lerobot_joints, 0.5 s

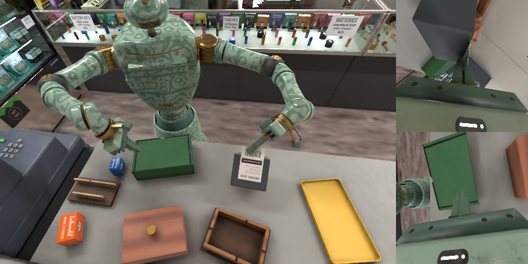R joints 118 26 -92 74 -91 96 -72, 597 -67 1002, -4 41 -91, 100 3 -3, 0. L joints 94 62 -73 71 -60 76 25, 647 328 1001, 38 -83 -42, 55 -16 82, 3. Torso joints 208. Base. Camera 1032 158 1601, -63 0 -78, 8 100 -6
{"right_j1.pos": 117.7, "right_j2.pos": 25.7, "right_j3.pos": -91.9, "right_j4.pos": 74.2, "right_j5.pos": -90.5, "right_j6.pos": 96.0, "right_j7.pos": -72.0, "right_grip.pos": 0, "left_j1.pos": 94.2, "left_j2.pos": 62.3, "left_j3.pos": -72.8, "left_j4.pos": 70.5, "left_j5.pos": -59.7, "left_j6.pos": 75.9, "left_j7.pos": 24.5, "left_grip.pos": 3, "t1.pos": 207.8, "forward.pos": 0.0, "left.pos": 0.0, "turn_left.pos": 0.0}

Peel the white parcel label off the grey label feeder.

{"right_j1.pos": 117.6, "right_j2.pos": 26.0, "right_j3.pos": -91.9, "right_j4.pos": 74.7, "right_j5.pos": -90.6, "right_j6.pos": 95.7, "right_j7.pos": -71.7, "right_grip.pos": 0, "left_j1.pos": 101.3, "left_j2.pos": 63.8, "left_j3.pos": -78.4, "left_j4.pos": 97.8, "left_j5.pos": -69.4, "left_j6.pos": 54.4, "left_j7.pos": 67.2, "left_grip.pos": 0, "t1.pos": 208.9, "forward.pos": 0.1, "left.pos": -0.1, "turn_left.pos": 0.0}
